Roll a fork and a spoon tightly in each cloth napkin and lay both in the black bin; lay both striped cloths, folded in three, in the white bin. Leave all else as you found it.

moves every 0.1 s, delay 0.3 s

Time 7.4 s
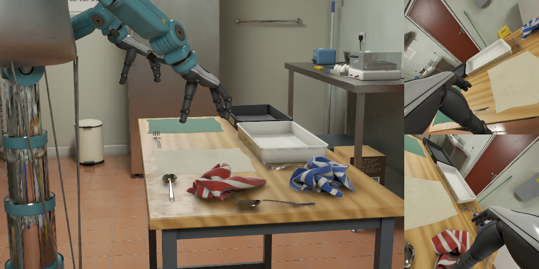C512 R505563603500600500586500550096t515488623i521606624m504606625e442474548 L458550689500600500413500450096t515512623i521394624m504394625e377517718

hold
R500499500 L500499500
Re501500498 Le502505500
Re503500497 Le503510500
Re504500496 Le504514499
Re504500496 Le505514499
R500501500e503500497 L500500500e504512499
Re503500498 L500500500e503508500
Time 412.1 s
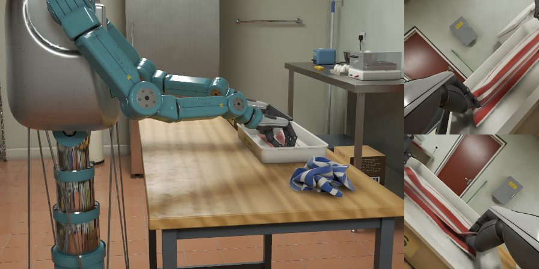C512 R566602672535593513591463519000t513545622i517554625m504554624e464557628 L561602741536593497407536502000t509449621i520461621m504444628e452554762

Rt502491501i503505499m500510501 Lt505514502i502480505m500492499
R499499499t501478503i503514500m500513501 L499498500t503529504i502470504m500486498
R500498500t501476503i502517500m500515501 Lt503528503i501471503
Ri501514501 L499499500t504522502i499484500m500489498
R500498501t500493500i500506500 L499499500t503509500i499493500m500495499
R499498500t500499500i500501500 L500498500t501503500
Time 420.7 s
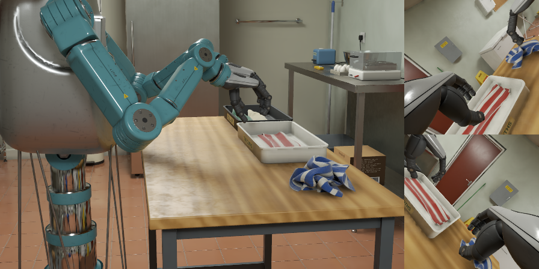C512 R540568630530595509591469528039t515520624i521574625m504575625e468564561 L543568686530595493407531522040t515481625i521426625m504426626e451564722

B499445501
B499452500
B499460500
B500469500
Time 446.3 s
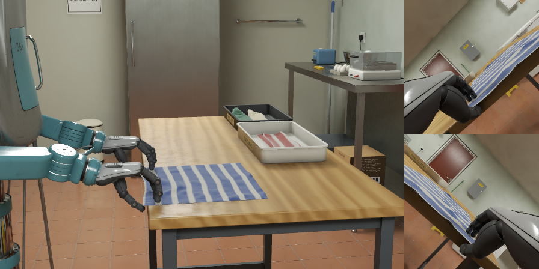C512 R472608574557582507581443509024t515526625i521564625m504566626e372562521 L463608643557582507419558490019t515468623i521435625m504432625e353562667

Rt500503500i500501500m500499500 Lt500497499m500502500
Rt500504499i500497499m500498499 Lt500497499i500503499
Rt500502500m500498500
R499501499500500498500t500504499i500496499m500497499 L499500500501500498500
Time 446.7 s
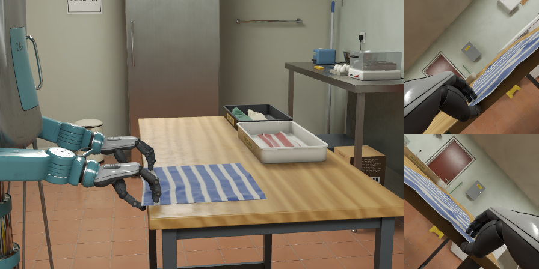C512 R471608574558581507581441509016t516531623i521562625m504564625e372562521 L463608643558581507419558490017t515467624i521437625m504433625e353562667

R498501499501500496500 L498501500501500495500
R497501499501500495500e494500502 L497501499500500494500
R496501500501500495500i500498500 L496500499500500494500
R496500500i500498500 L496499500t500498500m500501500
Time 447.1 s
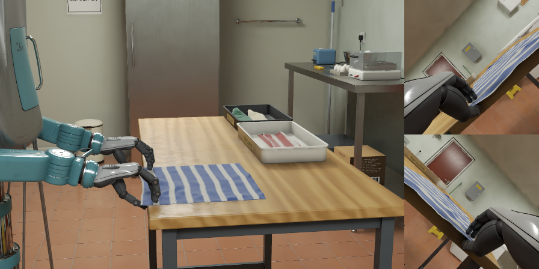C512 R471608573560579507579439509013t516534623i521560624m504563625e371562521 L463608643560579508421561491014t515466623i521438624m504435625e352562667

R497499500t500502500i500497500m500498500 L497498500500500500500t500497500i500502500
R499498499499500504500t500503499i500496499 L499498500500500504500t500497500i500502500m500502500
R499497500499500507500t500504499i500496499m500498500 L499498500499500507500t500496499i500503500
R499497500499500506500t500505499i500495499m500497500e494500505 L500497499499500506500t500502501i500499501m500502500e500499502
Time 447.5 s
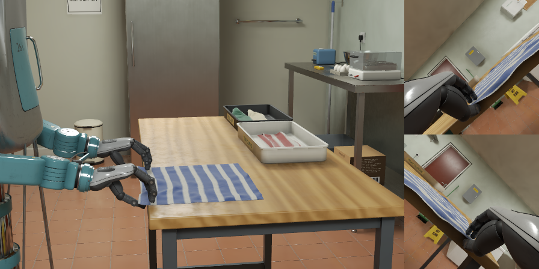C512 R470607573564577508576436509009t516535623i521559625m504561624e370562521 L462607643564576508424564491010t516463623i521440624m504436625e351562668

R500498500t500505499i500496499 Lt499501502i500501502m500504501
Rt501505499i500496499m500497500 L500499500i500502501
Rt501506498i499495498m500497499 Lt500498501i500505500m500505500
R500499500t501507498i499494498m500497499 Lt500495500i500507500m500506500
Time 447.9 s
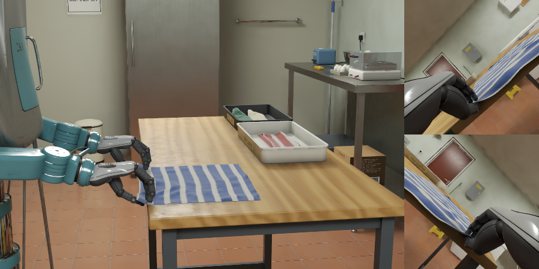C512 R469607573558581507581442509001t516540622i521555624m504558624e368562522 L461607642558581507420559490008t515463624i521441625m504438625e350562667

Rt501508497i499493498m501497499 Lt500494500m500506500
Rt501509497i500492497 Lt500493500i500507499m500506500
Rt501511496i500491497m500497499 Lt500492499i500508498m500507499
Rt501512496i500490497m500497499 Lt501493498m500504498
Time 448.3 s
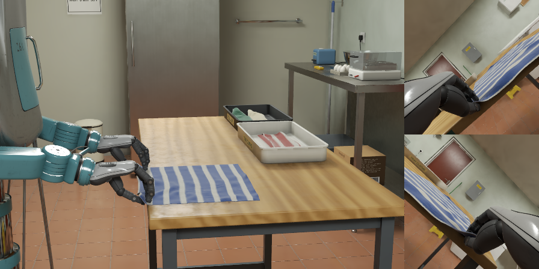C512 R469606573558581507581441509000t516541622i520555624m504555624e368562522 L461606642559581507420559490002t515461625i521445627m504443626e350562667

R500497500t501513495i499489496m500496499 L500498500t502482493i499514495m501508496
R501491500t501515494i499488495m500495498 L500493500t503472488i497520491m501511494
R501486500t502516493i499487494m500495498 L500488500t504468485i497523490m501512494
R500485500t502517493m500495498 L500485500
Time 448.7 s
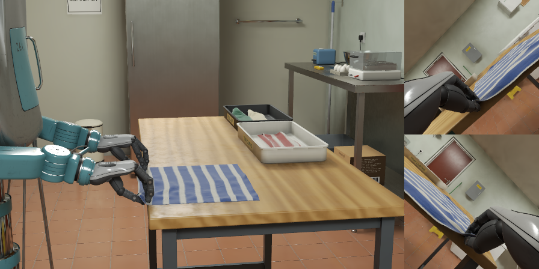C512 R469606573558581507581442509000t516541622i521554625m504554624e368562522 L461606642559581507420559490000t515460626i522447626m504445626e350562668

R504484501t502518492i499486494 L504483501e504499509
R511481501t502519492i498485494m501495498 L511481502t505470486
R516478502500499500500t502520491i498485493m501495497 L516478503
R517476502t502521491i498484493m500494498 L517477502500501501500
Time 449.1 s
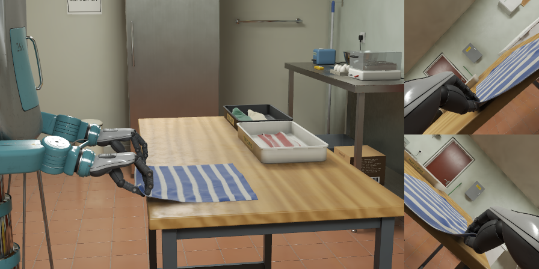C512 R470600573558581507581442509000t516541622i522553624m504552624e368562521 L462600642558581507420559490000t513458625i521450626m505449625e350561670

R516475502 L517475502
R516474502t502522490m500494497 L517473503
R517473502i497483492m501494497 L516472503
R517471502500499501500t502522490e525500494 L516471502
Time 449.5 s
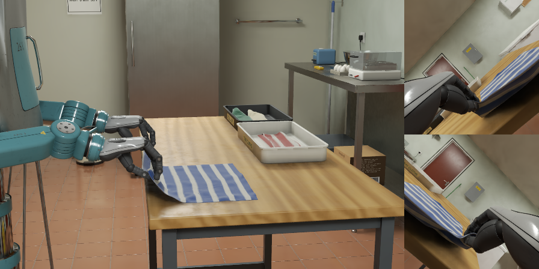C512 R477590574558581507581442510000t517542623i522553625m504551624e375562519 L468590643558581506419558491000t513458625i521450626m505449625e357562674

R516471501e527499494 L516471502
R515470501i493485493e525499497 L516470503
R515469502i493486494e524499500 L515470503500501500500
R514469502 L514469503
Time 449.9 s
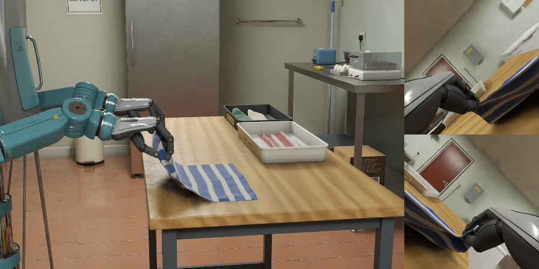C512 R484578575557582507581442511000t518543622i527551624m505550623e385562517 L475578644558581506419558491000t513458625i521450626m505449625e365562677

R514469501t500521490 L513469502
R513469501 L513468502500500501500e527495506
R513469501500499501500 L513468502
R512469502 L512469502
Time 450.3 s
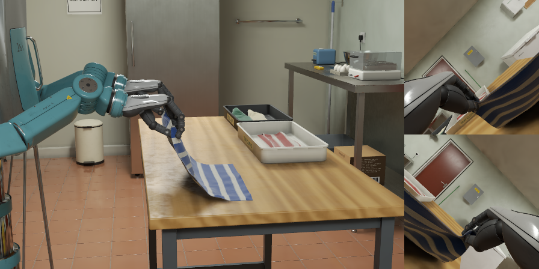C512 R490565575557582507581442511000t518543622i528550625m505550623e395562518 L481565645558582506419558492000t513458625i521450626m505449625e375561679

R511469501m500494498 L511470501
R510470501 L510470501
R510471501t501522490m500494497 L510471502500501500500
R509472501e525491505 L509472502
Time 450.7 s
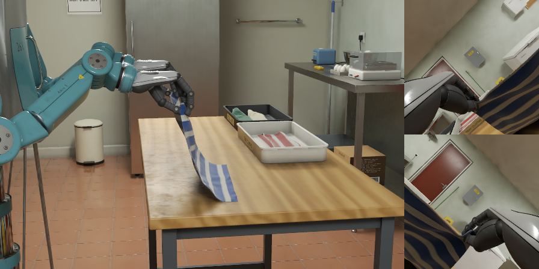C512 R495552576556582508581443512000t518543623i527550625m505550624e405560520 L486552646557582506418557492000t513458625i521450626m505449625e386559680

R509473501i492487494 L509473502
R508474501500499500500m501494497 L508474501499500501500
R507475501i494484493 L507475501e522489501
R506477501t503521490i497482492 L506477501
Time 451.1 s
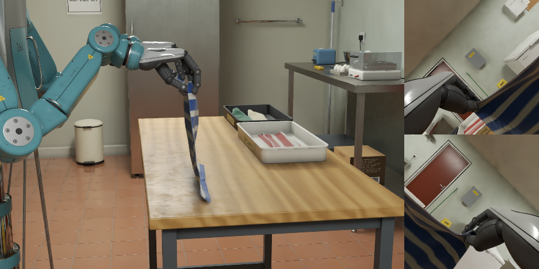C512 R499540576556582508582443512000t517544623i526550625m504550624e415556522 L490540647557582505418557493000t513458625i521450626m505449625e396556680

R506479501500500501500i499481491 L506479501
R506481500 L505481501
R505483500 L504483501
R503485500 L504485500500501500500
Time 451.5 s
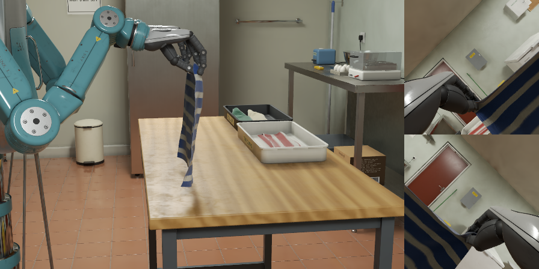C512 R501530577556583509582444512000t515544623i520553626m504550624e423552525 L493530647556583505418556492000t513458625i521450626m505449625e405552680

R502487500 L503487500
R503489500 L503489500
R502493500 L502493501
R501495500 L501495501
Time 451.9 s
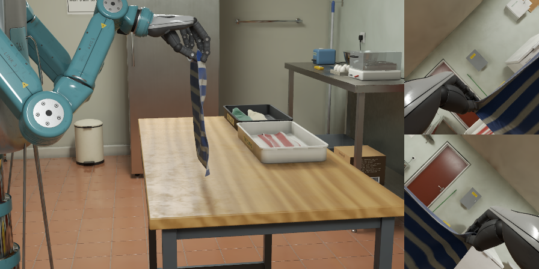C512 R503523577555583509582444512000t515544623i520553626m504550624e428549527 L495523647556583504418556493000t513458625i521450626m505449625e410549679

R501497500
L500499500
R500500500
hold
